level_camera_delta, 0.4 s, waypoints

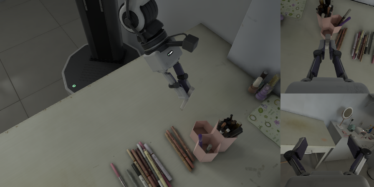R -656 266 437, 27 7 -96, -86 -43 -27, 96. L 100 454 308, 51 73 -45, -65 -1 -76, 10. Camera 607, -2 83 56, 100 3 0

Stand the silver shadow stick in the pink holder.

R500500500500500500500 L548510456500501501490
